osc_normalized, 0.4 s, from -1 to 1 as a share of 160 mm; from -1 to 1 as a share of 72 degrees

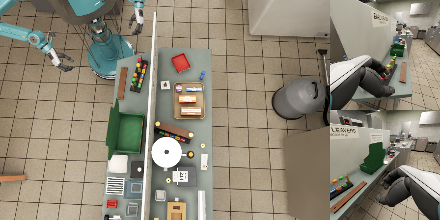R 403 -266 239, 27 58 -76, 91 -42 0, 26, tips 15 26 124, 24 67 126, 7 67 126. L 368 163 219, 4 -64 -77, -100 -5 -1, 37, tips 15 -20 125, 24 -73 126, 6 -73 125. Base. Camera 1207 -86 1504, -21 12 -97, 50 86 0

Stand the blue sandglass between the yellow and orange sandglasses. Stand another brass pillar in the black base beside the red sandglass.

[0.000, 0.000, 0.000, 0.000, 0.000, 0.000, 0.46, 0.000, 0.000, 0.000, 0.000, 0.000, 0.000, 0.000, 0.000, 0.000, 0.000, 0.000, 0.000, 0.000, 0.000, 0.000, 0.22, 0.000, 0.000, 0.000, 0.000, 0.000, 0.000, 0.000, 0.000, 0.000, -0.377, 0.479, -0.058]
